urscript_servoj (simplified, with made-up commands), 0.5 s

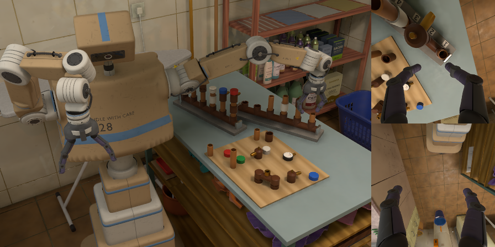R joints 149 4 -120 78 -84 59 61, 383 -144 1116, 0 0 -100, 0 100 0, 126, tips 0 -74 146, 0 74 147. L joints -26 120 -50 47 -33 67 -24, 140 798 940, -10 2 -99, 21 98 0, 50, tips 0 34 146, 0 -33 146. Torso joints 427. Base. Camera 1363 -180 1826, -80 27 -53, 35 94 -4
right: servoj([2.5943, 0.0650, -2.0990, 1.3568, -1.4671, 1.0349, 1.0671])
right: rq_move(0)
right: set_thumb([0.000, -0.074, 0.146])
right: set_index([0.000, 0.074, 0.147])
left: servoj([-0.4605, 2.1031, -0.8755, 0.8203, -0.5700, 1.1644, -0.4125])
left: rq_move(153)
left: set_thumb([0.000, 0.034, 0.146])
left: set_index([0.000, -0.033, 0.146])
set_torso([0.427])
set_base([0.000, 0.000, 0.0000])

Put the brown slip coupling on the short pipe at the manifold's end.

right: servoj([2.5943, 0.0628, -2.0990, 1.3548, -1.4668, 1.0357, 1.0673])
left: servoj([0.3251, 2.1753, -0.9280, 1.5714, -0.9678, 0.4970, 0.2017])
left: set_thumb([0.000, 0.033, 0.146])
set_base([0.000, 0.000, -0.0001])
